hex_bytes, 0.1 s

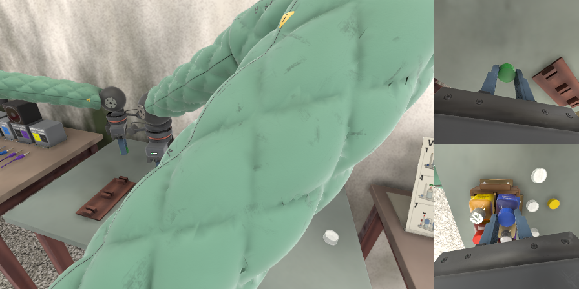R -152 418 541, 0 100 0, 6 0 100, 30. L -365 478 771, 0 100 0, 26 0 -97, 31. Camera 556, 1 50 86, 100 -2 0

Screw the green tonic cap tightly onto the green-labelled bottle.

8018018008117F687796480780B7DA7FD7FF71EC58
